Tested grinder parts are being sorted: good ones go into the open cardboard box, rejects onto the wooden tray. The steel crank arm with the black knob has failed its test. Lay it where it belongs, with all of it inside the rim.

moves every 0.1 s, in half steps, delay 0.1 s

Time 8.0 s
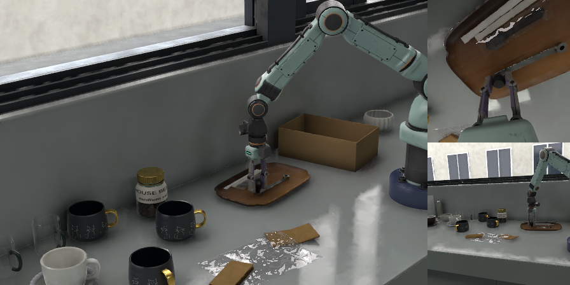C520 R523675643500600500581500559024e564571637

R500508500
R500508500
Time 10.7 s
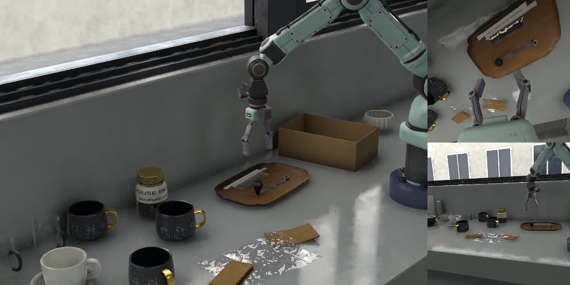C520 R523650643499600500580500559058e576557637

hold
hold
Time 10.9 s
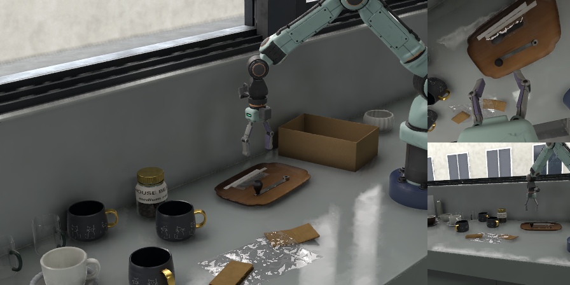C520 R523650643499600500580500559058e576558637

hold
hold
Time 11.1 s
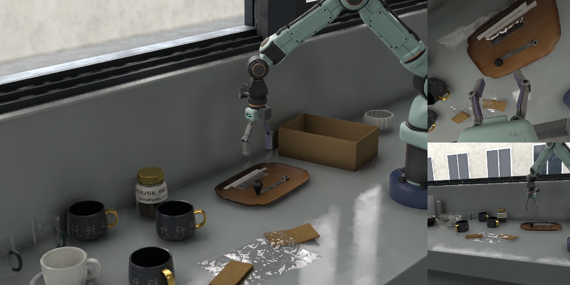C520 R523650643499600500580500559058e576558637

hold
hold
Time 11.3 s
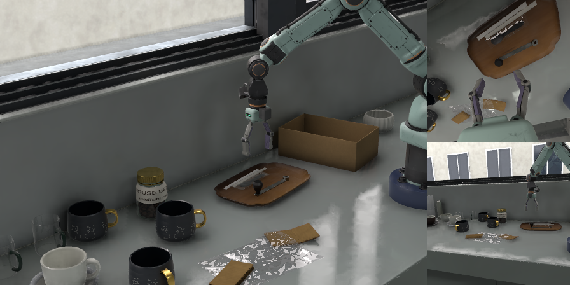C520 R523650643500600500580500559058e576558637

done
